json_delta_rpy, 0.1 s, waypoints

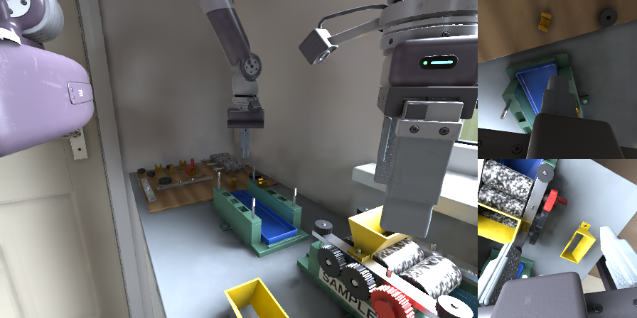R 401 -303 212, 0 0 -100, -81 -58 0, 94. L 491 144 132, -1 1 -100, 90 -44 -1, 0. Base. Camera 177 -414 304, 45 85 -28, 88 -47 0

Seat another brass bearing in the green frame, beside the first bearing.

{"right": {"position": {"x": -0.1, "y": -0.6, "z": 0.0}, "rotation": {"roll": 0.0, "pitch": 0.2, "yaw": 0.3}}, "left": {"position": {"x": 0.2, "y": 0.5, "z": 0.8}, "rotation": {"roll": 0.0, "pitch": 0.0, "yaw": -0.1}, "grip": 0.43}, "base": {"forward": -0.2, "left": 0.0, "turn_left": 0.0}}
